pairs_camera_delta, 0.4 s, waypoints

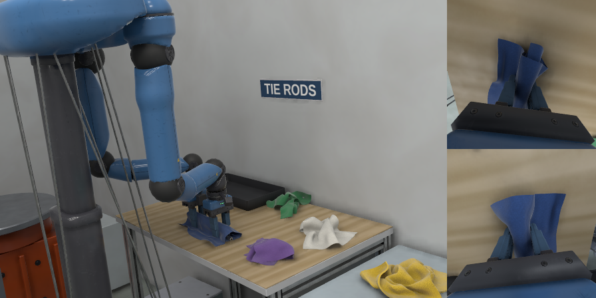R -8 285 1805, 11 97 22, -80 22 -57, 38. L -91 270 1913, 9 97 21, 80 -20 56, 27. Base. Camera 1544, -9 -97 -22

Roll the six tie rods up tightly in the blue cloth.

R: position x=-10 y=-1 z=+10 rotation rx=+2.3 ry=+0.4 rz=-3.1 grip=-1 | L: position x=+1 y=+1 z=+0 rotation rx=+0.4 ry=+0.0 rz=-0.8 grip=-4 | base forward=+0 left=+0 turn_left=+0.0
